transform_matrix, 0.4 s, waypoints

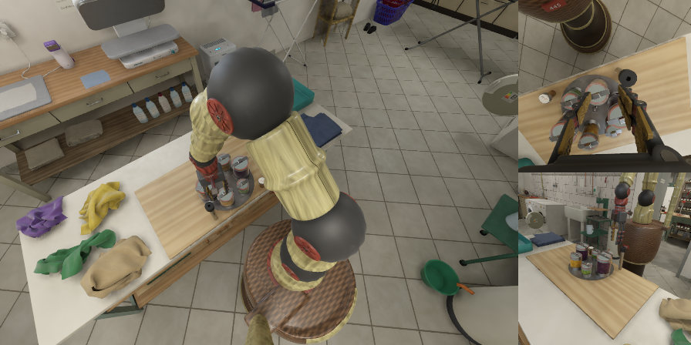R 443 65 216, 0 0 -100, 26 97 0, 57. Camera 32 152 1007, 42 -31 -85, -59 -80 0
matrix: -0.965 0.261 0.003 0.443 0.261 0.965 -0.004 0.065 -0.004 -0.003 -1.000 0.216; gripper: 0.057

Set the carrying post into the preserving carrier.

matrix: -0.979 -0.205 -0.002 0.431 -0.205 0.979 -0.003 0.118 0.003 -0.003 -1.000 0.218
